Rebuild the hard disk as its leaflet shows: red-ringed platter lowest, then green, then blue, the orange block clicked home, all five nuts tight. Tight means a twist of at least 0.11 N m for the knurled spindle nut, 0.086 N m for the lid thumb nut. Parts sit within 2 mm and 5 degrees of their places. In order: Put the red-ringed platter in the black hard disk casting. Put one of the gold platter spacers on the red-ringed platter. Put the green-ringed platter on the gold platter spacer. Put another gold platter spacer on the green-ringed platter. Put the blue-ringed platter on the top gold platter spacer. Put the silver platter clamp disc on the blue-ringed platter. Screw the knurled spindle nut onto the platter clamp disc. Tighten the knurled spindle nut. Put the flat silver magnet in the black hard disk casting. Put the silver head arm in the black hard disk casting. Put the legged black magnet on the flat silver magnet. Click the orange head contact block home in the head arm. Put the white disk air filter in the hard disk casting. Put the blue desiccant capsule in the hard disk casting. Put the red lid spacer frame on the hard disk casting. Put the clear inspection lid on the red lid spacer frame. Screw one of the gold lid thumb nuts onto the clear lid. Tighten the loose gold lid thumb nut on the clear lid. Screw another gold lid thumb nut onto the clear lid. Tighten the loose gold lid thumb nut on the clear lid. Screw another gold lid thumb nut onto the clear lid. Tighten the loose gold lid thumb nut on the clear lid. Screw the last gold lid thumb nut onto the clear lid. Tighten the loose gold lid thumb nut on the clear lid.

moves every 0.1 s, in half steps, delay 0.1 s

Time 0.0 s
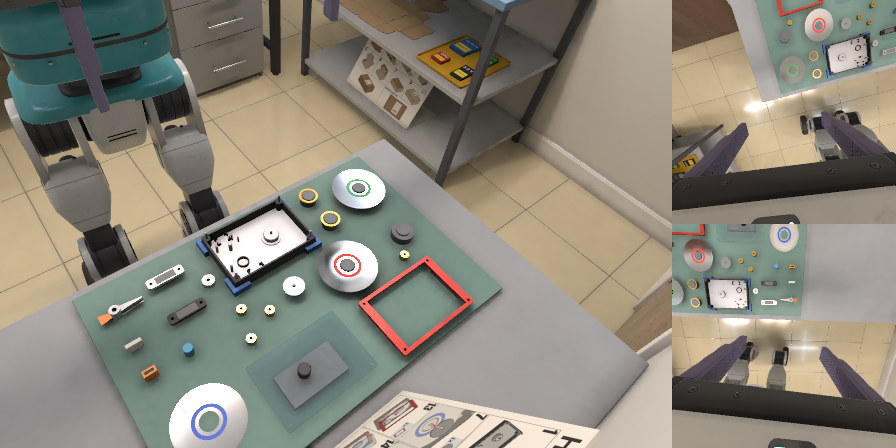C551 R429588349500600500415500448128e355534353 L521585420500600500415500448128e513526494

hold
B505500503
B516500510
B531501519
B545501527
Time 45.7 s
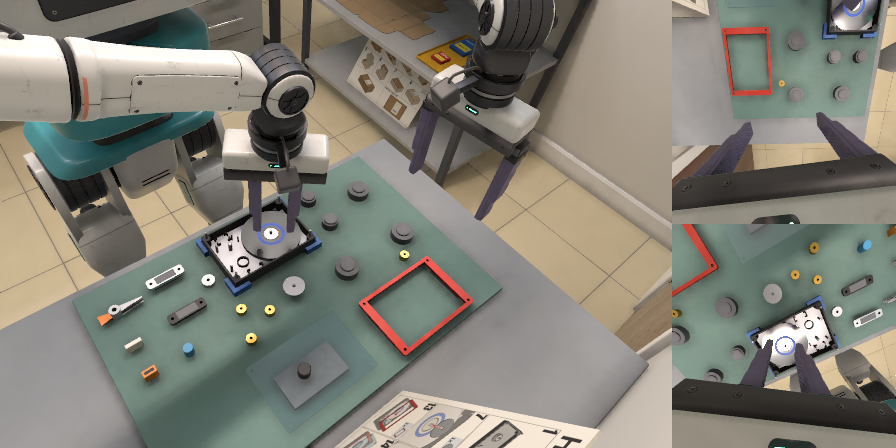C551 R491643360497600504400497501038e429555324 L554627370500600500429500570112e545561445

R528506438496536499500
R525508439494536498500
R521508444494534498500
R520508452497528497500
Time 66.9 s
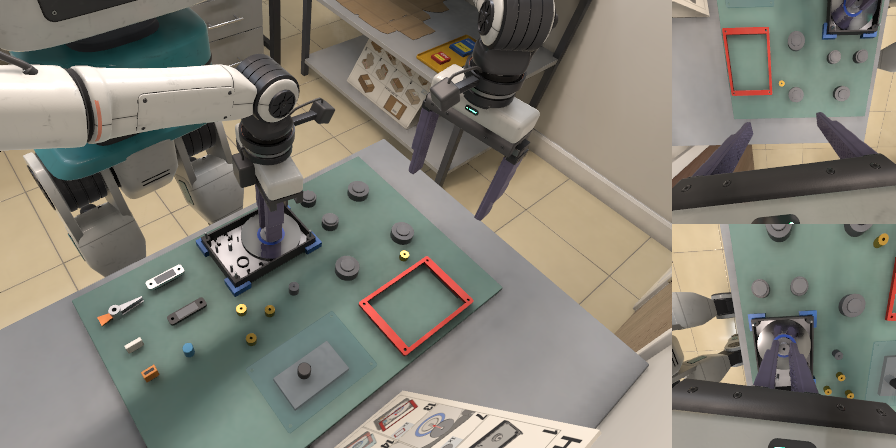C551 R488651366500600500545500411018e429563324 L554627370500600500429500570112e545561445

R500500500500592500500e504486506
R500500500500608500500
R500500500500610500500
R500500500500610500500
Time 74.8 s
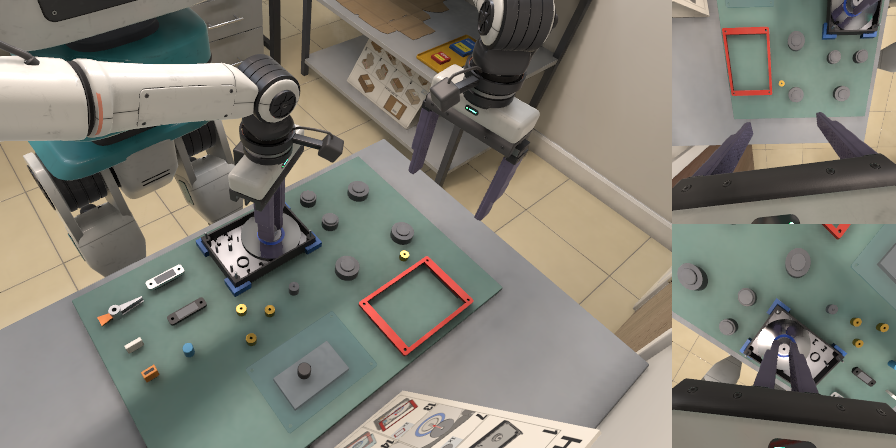C551 R488651366500600500451500413018e430561324 L554627370500600500429500570112e545561445

R500500500500610500500e503484505
R500500500500610500500
R500502500500608500500
R500500500500608500500
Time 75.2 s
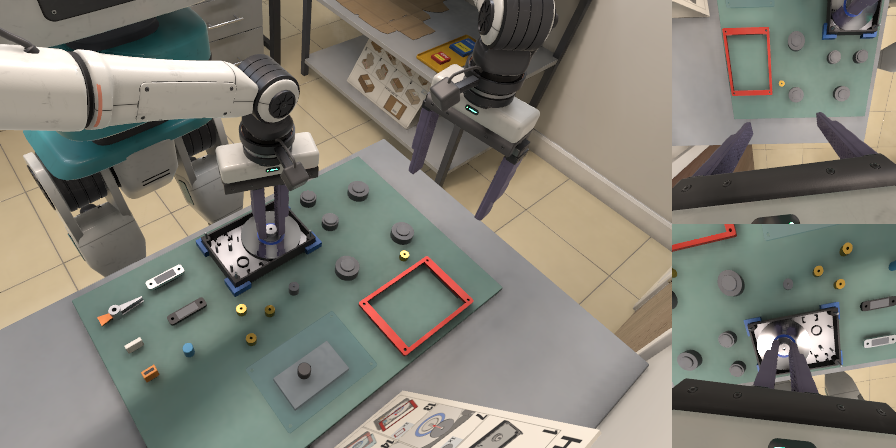C551 R488651366500600500403500478018e430558325 L554627370500600500429500570112e545561445

R500500500500610500500
R500500500500610500500e502482507
R500502500500610500500
R500502500500610500500
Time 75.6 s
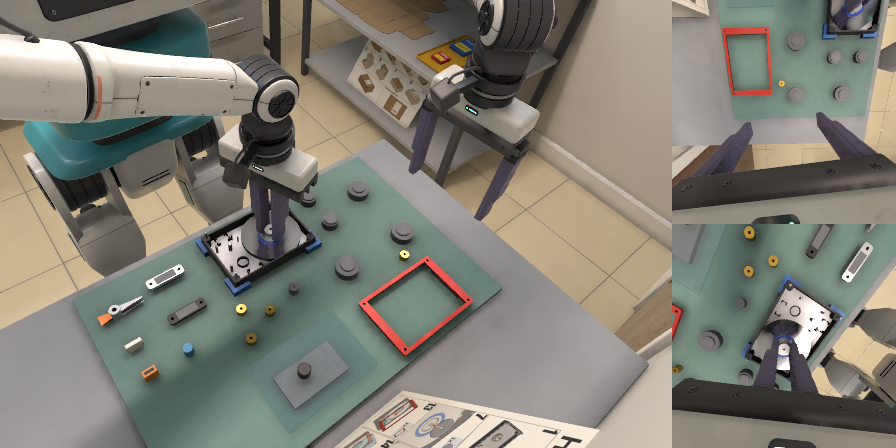C551 R488651366500600500418500557018e431555326 L554628370500600500429500570112e545561445

R500500500500610500500
R500502500500610500500e503480510
R500502500500610500500
R500502500500610500500
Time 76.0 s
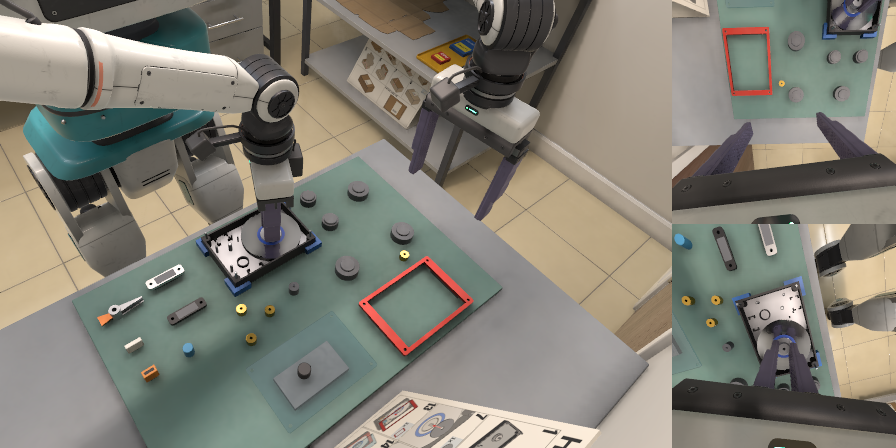C551 R488651366500600500487500599018e432552328 L554627370500600500429500570112e545561445

R500500500500610500500
R500502500500608500500e506478515
R500502500500608500500
R500502500500610500500
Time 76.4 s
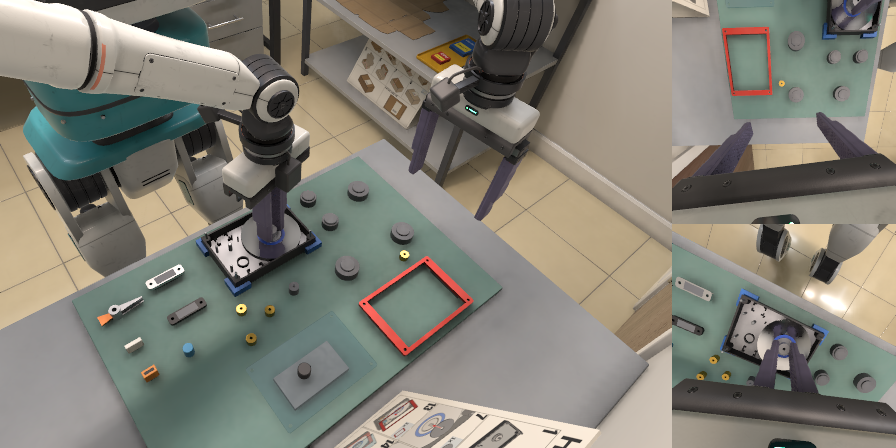C551 R488651366500600500564500576018e433547331 L554627370500600500429500570112e545561445

R500502500500610500500
R500502500500610500500e507474523
R500502500500610500500
R500502500500610500500
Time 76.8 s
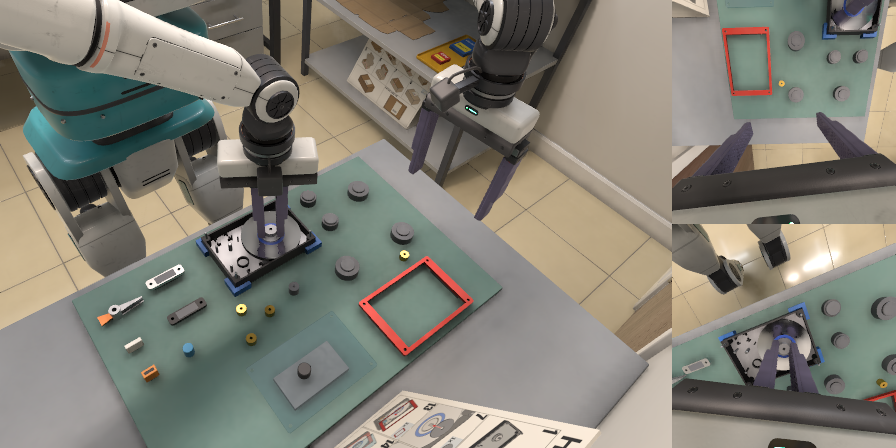C551 R488652366500600500600500493018e434541336 L554628370500600500429500570112e545561445

R500502500500602500510
R500500500500562500506
R500500500500522500500
hold
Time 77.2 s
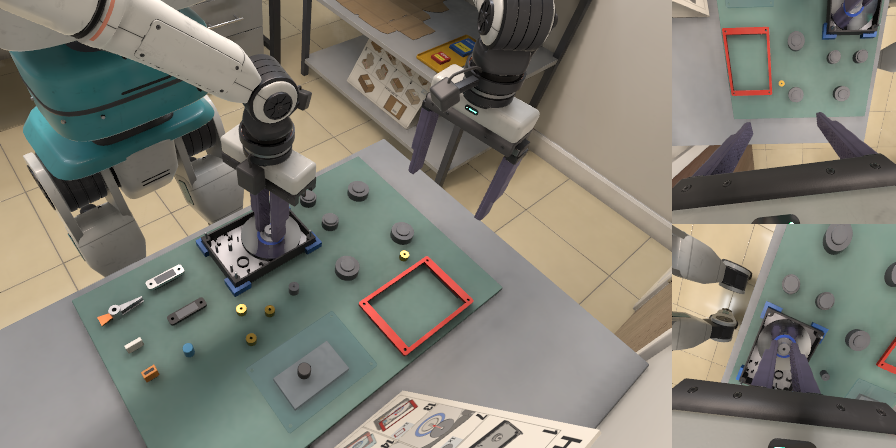C551 R488652366500600500579500438028e435538340 L554627370500600500429500570112e545561445

R500500500500492500500
R500500500500452500500
R500500500500412500500
R500500500500394500500
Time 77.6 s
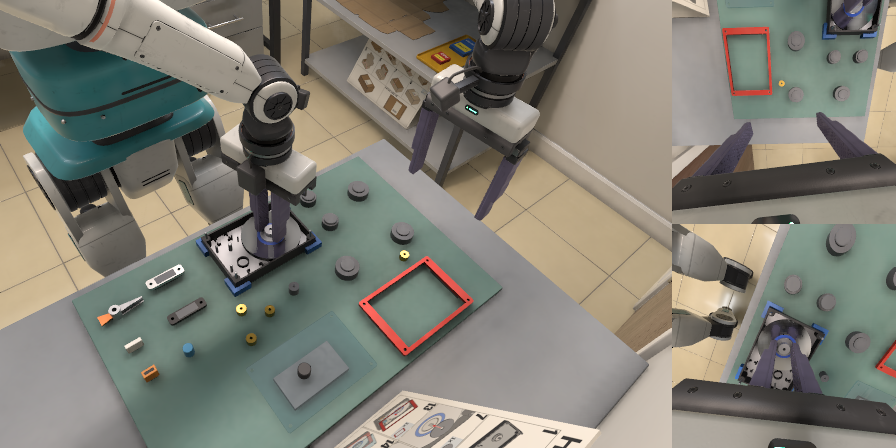C551 R488652366500600500587500450024e435539339 L554627370500600500429500570112e545561445

R500500500500390500500
R500500500500390500500
R500500500500390500500
R500500500500390500500
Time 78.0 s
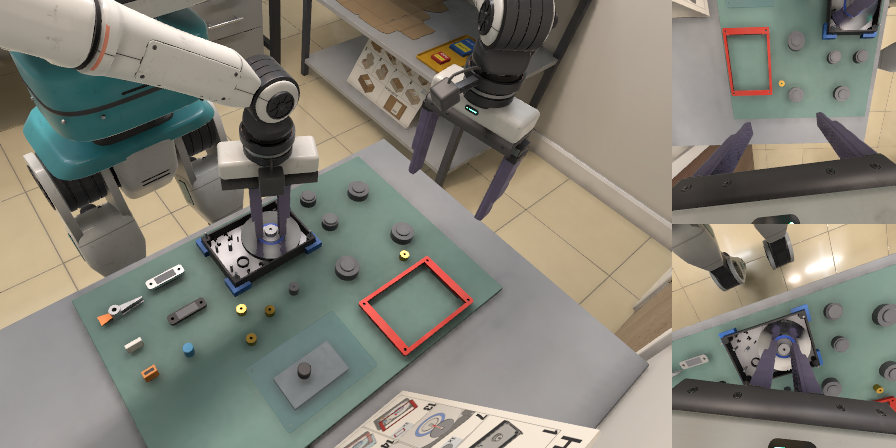C551 R488652366500600500595500530024e433544333 L554627370500600500429500570112e545561445

R501500498500390500500
R500502500500390500500e496516488
R500500500501392498500
R500500500500392500500
